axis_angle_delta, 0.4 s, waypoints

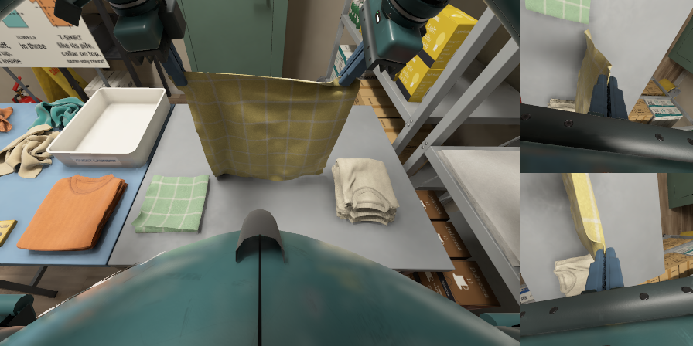R 476 -158 1150, 36 21 -91, 93 -3 36, 2. L 477 145 1149, 26 -10 -96, 97 1 26, 2. Base. Head 0 53. Camera 104 0 1348, 61 0 -80, 0 -100 0

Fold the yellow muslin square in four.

right position: -3.0 0.0 -1.1; rotation: 0.03 0.99 0.11 3.3; gripper: 0.0
left position: -3.0 0.0 -1.1; rotation: -0.02 0.99 -0.11 3.3; gripper: 0.0
